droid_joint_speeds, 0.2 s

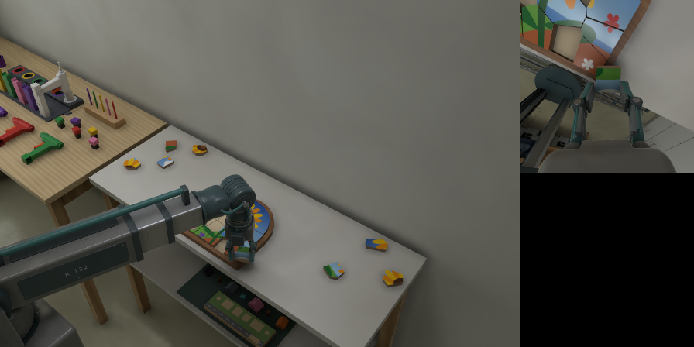R joints 21 88 57 57 0 -87 126, 586 -209 61, 0 0 -100, 54 -84 0, 42. Torso joints 603. Base. Camera -45 -809 1116, 57 48 -66, 63 -78 -2

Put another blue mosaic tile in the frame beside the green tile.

[-0.28, 0.01, 0.004, 0.004, -0.01, 0.00, -1.50, 0.61, 0.000, 0.000, 0.000, 0.00]
